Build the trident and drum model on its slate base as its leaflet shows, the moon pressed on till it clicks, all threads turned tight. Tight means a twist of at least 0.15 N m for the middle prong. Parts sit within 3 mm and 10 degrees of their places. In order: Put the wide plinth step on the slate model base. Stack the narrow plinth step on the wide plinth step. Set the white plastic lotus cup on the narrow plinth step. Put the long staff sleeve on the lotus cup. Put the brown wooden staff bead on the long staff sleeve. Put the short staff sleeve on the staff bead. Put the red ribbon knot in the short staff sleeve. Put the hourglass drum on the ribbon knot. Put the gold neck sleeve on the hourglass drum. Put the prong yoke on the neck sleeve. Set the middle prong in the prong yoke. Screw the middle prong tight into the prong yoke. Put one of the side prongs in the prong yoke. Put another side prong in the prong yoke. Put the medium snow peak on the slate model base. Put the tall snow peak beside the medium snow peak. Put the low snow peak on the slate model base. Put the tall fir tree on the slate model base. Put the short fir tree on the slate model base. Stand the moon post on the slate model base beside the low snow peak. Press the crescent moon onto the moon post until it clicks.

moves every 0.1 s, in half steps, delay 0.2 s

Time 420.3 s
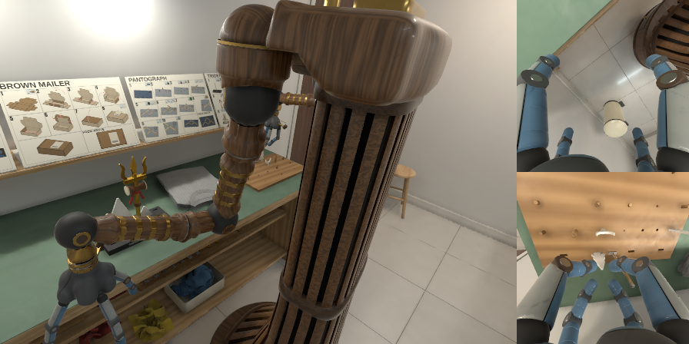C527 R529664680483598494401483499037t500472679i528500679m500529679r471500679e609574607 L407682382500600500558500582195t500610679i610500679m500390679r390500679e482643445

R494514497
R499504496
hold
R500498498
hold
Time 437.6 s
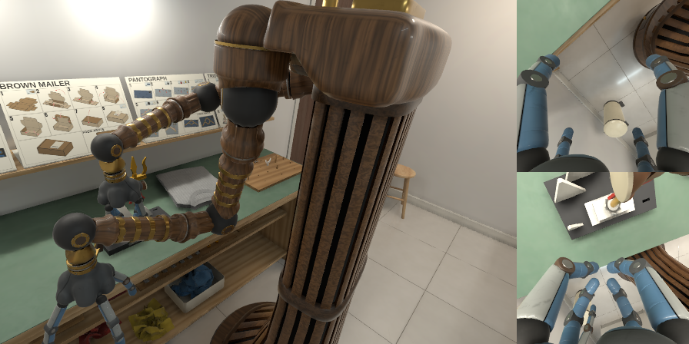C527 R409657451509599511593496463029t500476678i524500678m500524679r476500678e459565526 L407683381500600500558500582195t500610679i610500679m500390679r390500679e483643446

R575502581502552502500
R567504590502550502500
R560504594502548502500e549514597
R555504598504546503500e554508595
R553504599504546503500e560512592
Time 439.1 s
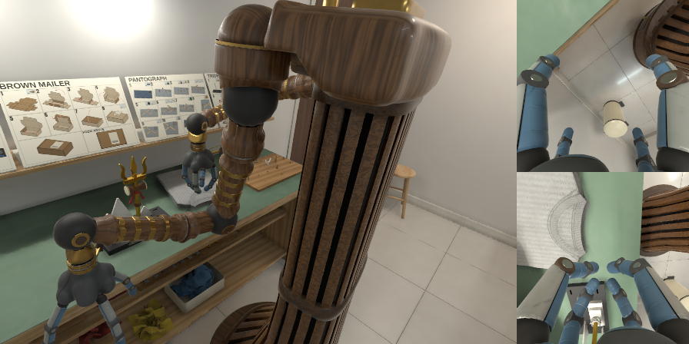C527 R454660525505600505487505401029t500476678i524500678m500524679r476500678e512574601 L407683381500600500558500582195t500610679i610500679m500390679r390500679e483643445

R545504600502540502500
R545504600502542502500
R545506600502542502500
R545506600502542502500e598496518
R545504600500542502500e595492513
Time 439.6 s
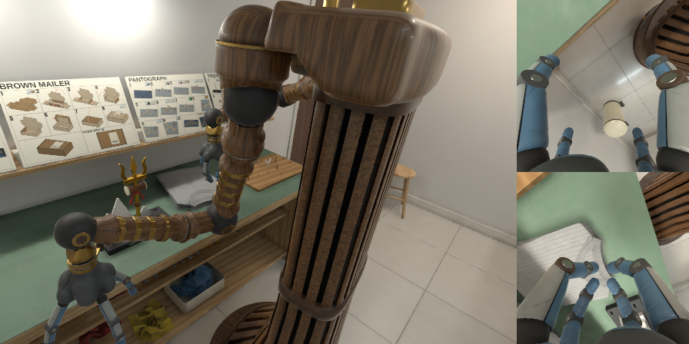C527 R466662553503600504450505414029t500476678i524500678m500524679r476500678e542575613 L407682381500600500558500582195t500610679i610500679m500390679r390500679e482643445

R545504600500542502500e592494507
R543506599502542502500
R543506597502540502500
R543508597500540502500
R543508597500542502500
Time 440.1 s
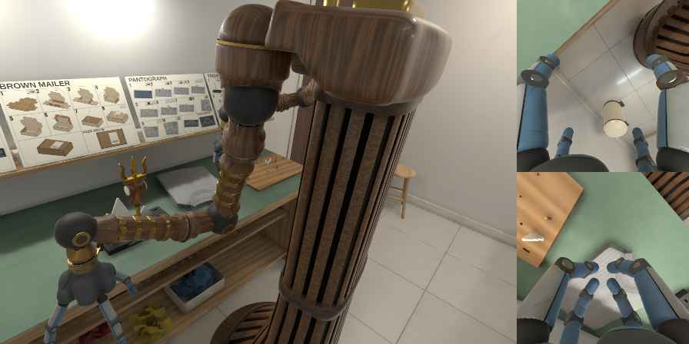C527 R477664581502600502420503440029t500476678i524500678m500524679r476500678e569574616 L407682382500600500558500582195t500610679i610500679m500390679r390500679e483643446

R543510597502542502500e561500491
R543514597502540502500
R542516593500540502500
R537520584500538502500
R531524573500530500500
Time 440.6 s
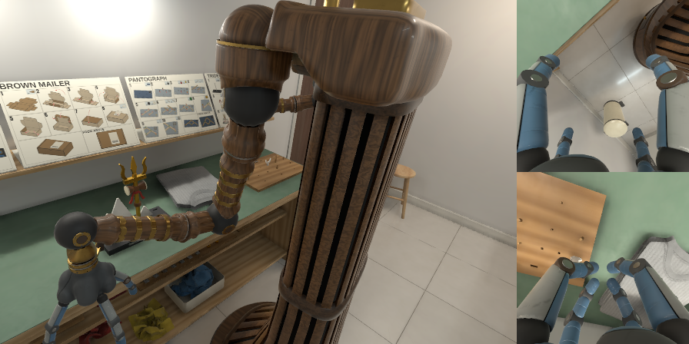C527 R489667608501600500403501475029t500476678i524500678m500524679r476500678e589575613 L407682382500600500558500582195t500610679i610500679m500390679r390500679e483643446

R526526556502522500500e514510492
R516524535502516500500e505508495
R509518520502510500500
R505510507
hold
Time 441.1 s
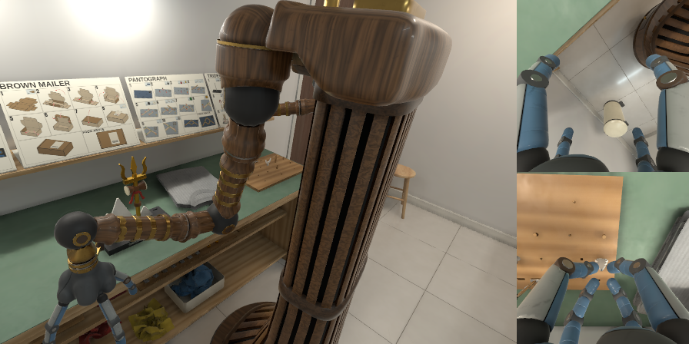C527 R495674624500600499400500499029t500476678i524500678m500524679r476500678e596579610 L407682382500600500558500582195t500610679i610500679m500390679r390500679e482643445

R500498498
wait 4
R501498496
R499498494
hold
R499498496
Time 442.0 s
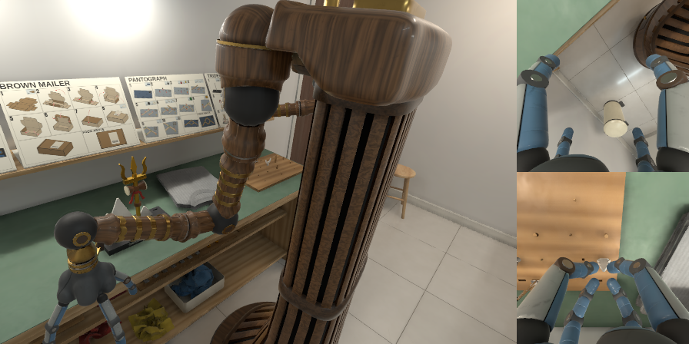C527 R496675625500600500400500499029t500476678i524500678m500524679r476500678e596579610 L407682382500600500558500582195t500610679i610500679m500390679r390500679e483643446

hold
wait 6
R500504498
R500512498500502500500
R501528496
R501540496
